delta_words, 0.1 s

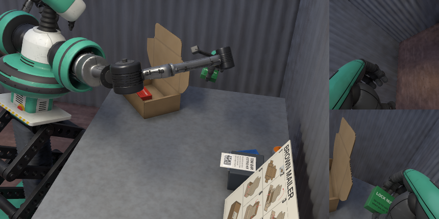R 198 714 1428, -17 91 38, 23 -33 91, 40, tips 16 16 124, 21 71 126, 4 71 126, -13 71 121, -28 67 109. L -465 794 2013, 6 98 21, -94 13 -31, 40, tips 15 -19 125, 21 -75 125, 4 -74 125, -12 -75 121, -28 -77 109. Base. Camera 1727, 2 53 85, 100 -4 0

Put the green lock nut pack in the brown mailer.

R left 56 up 13 near 4 tipaway 4 ccw 7 tipright 7 close 15t501519497i500489498m500495499r500498500l500500500 L right 0 open 1t500500500m500500500l500500500 B500500500
